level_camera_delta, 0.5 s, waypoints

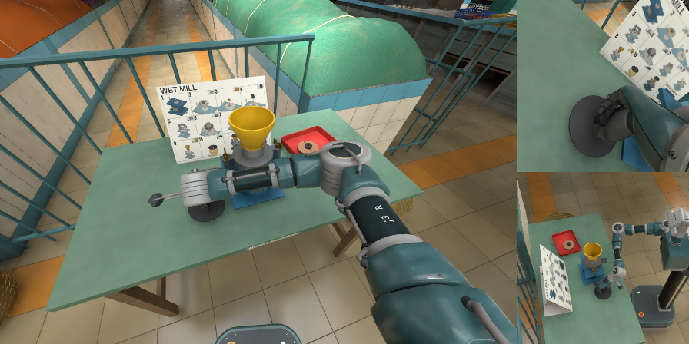R -183 540 357, 0 100 0, -30 1 95, 21, tips 15 27 125, 21 64 125, 4 64 126, -12 64 122, -28 68 110. Base. Head -3 47. Camera 570, 0 74 67, 100 0 0

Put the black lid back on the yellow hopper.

R500503499500500500482t501516496i500491498m501495499r500493500l500491500 B500500500 E500500
